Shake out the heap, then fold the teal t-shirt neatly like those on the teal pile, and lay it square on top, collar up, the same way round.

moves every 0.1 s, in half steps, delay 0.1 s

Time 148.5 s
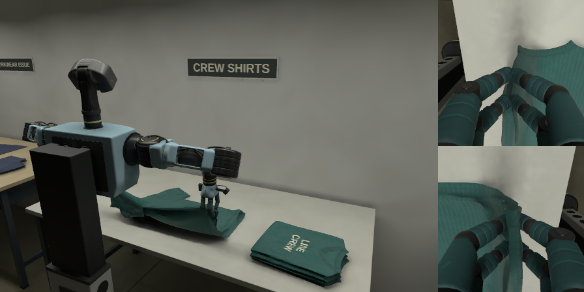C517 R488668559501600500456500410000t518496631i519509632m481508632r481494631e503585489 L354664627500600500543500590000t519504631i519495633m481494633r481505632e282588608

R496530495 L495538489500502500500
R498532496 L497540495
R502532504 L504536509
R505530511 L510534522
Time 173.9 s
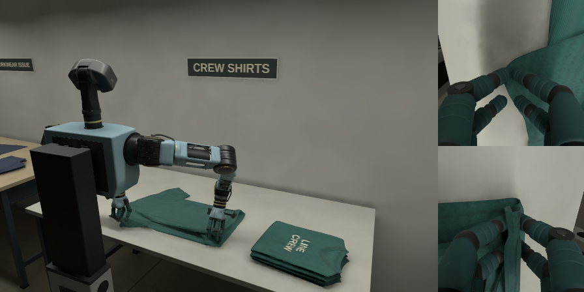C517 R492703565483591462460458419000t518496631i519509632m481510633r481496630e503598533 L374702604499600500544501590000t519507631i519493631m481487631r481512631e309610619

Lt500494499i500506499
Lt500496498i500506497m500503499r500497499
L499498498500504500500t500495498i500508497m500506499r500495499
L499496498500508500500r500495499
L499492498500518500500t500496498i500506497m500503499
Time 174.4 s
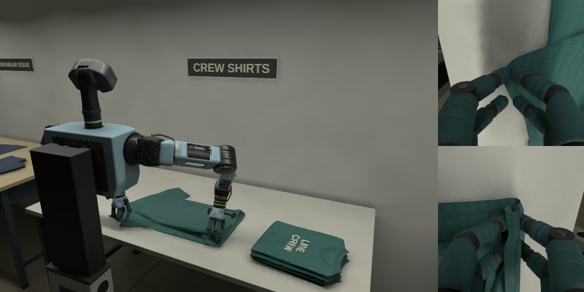C517 R492703565483591462460458419000t518496631i519509632m481510633r481496630e503598533 L374702604499600500545501590000t519506632i519494632m481490630r481509630e309610619

L499490498500524500500t500500498i500501498m500501500r500499500
L499488498500532500500t500508499i500492499m500494501r500506501
L501488497500538500500t500505499i500496499m500499501r500502501
L501486497500542500500t500511500i500489500m500491501r500509501
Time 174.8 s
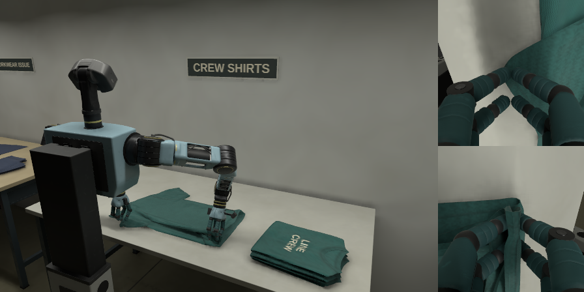C517 R492703565483591462460458419000t518496631i519509632m481510633r481496630e503598533 L374700604499600500558501582003t519510631i519491631m481490630r481510630e309609620

L503486496499544498500t500504500i500496500m500497501r500503501
L501488497499544498500t500508500i500491500m500490500r500510500
L502490499500544500500t500502500i500497500m500496500r500504500
L502492499502544499500t500507500i500492500m500491500r500509500
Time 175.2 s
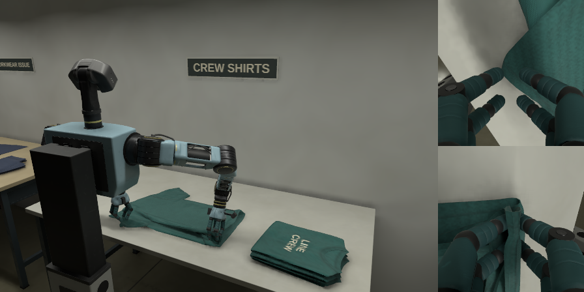C517 R492703565483591462460458419000t518496631i519509632m481510633r481496630e503598533 L375698604500600500577500564018t519518631i519483631m481484631r481516631e309607621

L501494497500544500500t500502500i500497500m500497500r500503500e513486509
L503496496500544500500t500507500i500492500m500492500r500508500
L501498497500544500500t500502500i500497500m500498500r500503500
L502498499500542500500t500507500i500493500m500493500r500507500
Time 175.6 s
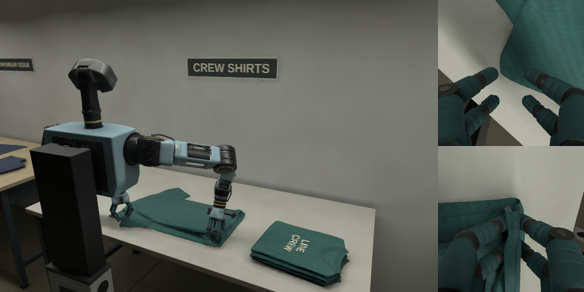C517 R492703565483591462460458419000t518496631i519509632m481510633r481496630e503598533 L375697604500600500591500541030t519523631i519477631m481477631r481523631e311605622

L502500499500542500500t500502500i500498500m500498500r500502500
L504502498500542500500t500506500i500494500m500494500r500506500
L506502499500544500500t500502500i500498500m500497500r500502500
L504502500500544500500t500506500i500494500m500494500r500506500
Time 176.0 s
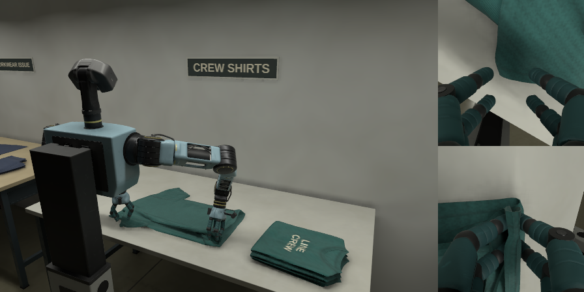C517 R492703565483591462460458419000t518496631i519509632m481510633r481496630e503598533 L376697604500600500599500516040t519528631i519472631m481472631r481528631e313604623

L504504498500544500500t500502500i500498500m500498500r500502500
L502506499499542498500t500506500i500494500m500494500r500506500e517490507
L504506498499542498500t500502500i500497500m500497500r500503500
L502508499500542500500t500505500i500494500m500494500r500506500
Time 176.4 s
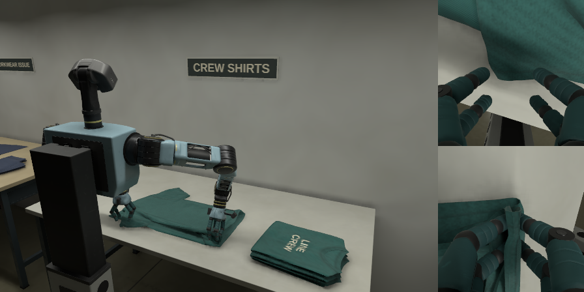C517 R492703565483591462460458419000t518496631i519509632m481510633r481496630e503598533 L377698604500600500599500490049t519533631i519468631m481468631r481532631e315603624

L502510499500540500500
L500518500500528500500t500503500
L497528499
L497532499500506500500
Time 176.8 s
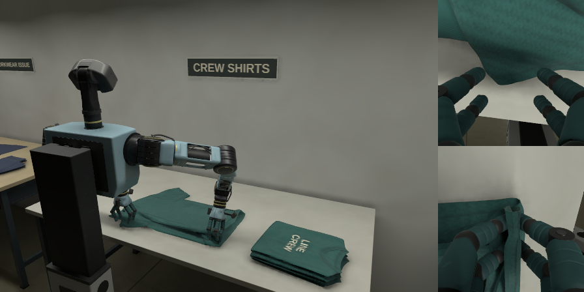C517 R492703565483591462460458419000t518496631i519509632m481510633r481496630e503598532 L377701604500600500595500469057t519536631i519464631m481464631r481536631e318602625

L499528498
L499520498
hold
hold
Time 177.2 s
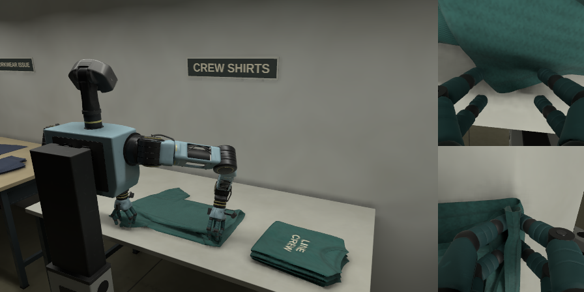C517 R492703565483591462460458419000t518496631i519509632m481510633r481496630e503598532 L377705604499600500594500467057t519537631i519463631m481463631r481537631e320605624

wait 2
L497502499
L497506499
L497510499
L499510498502500499500
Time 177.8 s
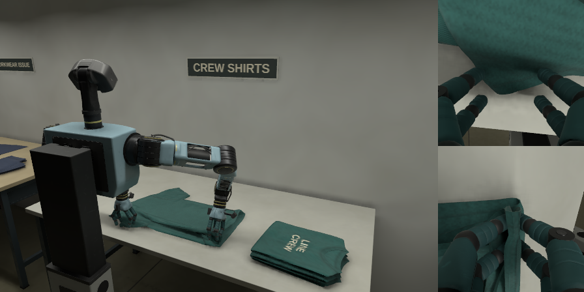C517 R492703565483591462460458419000t518496631i519509632m481510633r481496630e503598532 L377706604500600500595500467057t519537631i519463631m481463631r481537631e320605624

L499512498
L499512498
L499512498
L497510499
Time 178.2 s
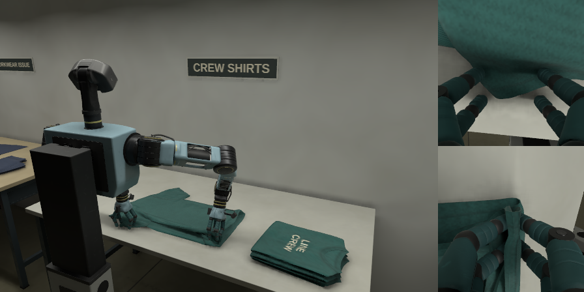C517 R492703565483591462460458419000t518496631i519509632m481510633r481496630e503598532 L377708604500600500594500467057t519537631i519463631m481463631r481537631e320606624

L497500499
hold
Lt500501501
hold
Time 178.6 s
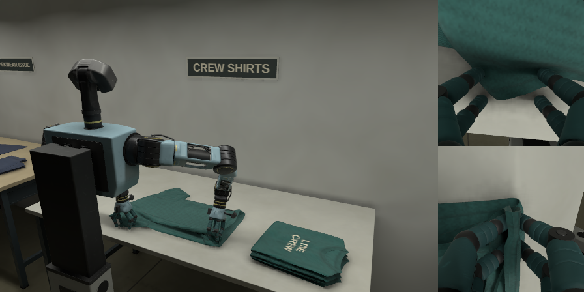C517 R492703565483591462460458419000t518496631i519509632m481510633r481496630e503598533 L377708604500600501594500467058t519537631i519463631m481463631r481537631e320607624

hold
Lt500501500
Lt500500499i500501500m500501500r500499500
Lt500492499i500512499m500512499r500488499
L499502498t500485498i500522496m500522496r500478496
L497504499t500481496i500528493m500528493r500472493
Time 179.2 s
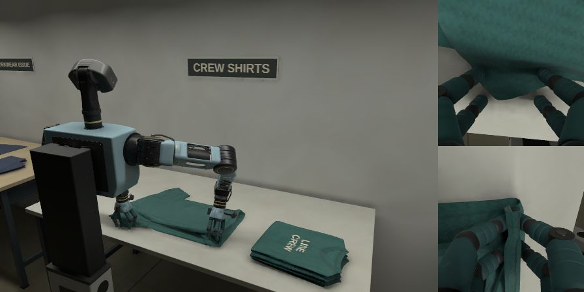C517 R492703565483591462460458419000t518496631i519509632m481510633r481496630e503598533 L377708604500600500595500467055t519536631i519465631m481465631r481535631e320607624

Lt500486497i500519495m500518495r500482495
L497502499t500492500i500508499m500508499r500492499
Lt500498501i500499502m500499502r500501502
L499502498t500500502i500496503m500496503r500504503
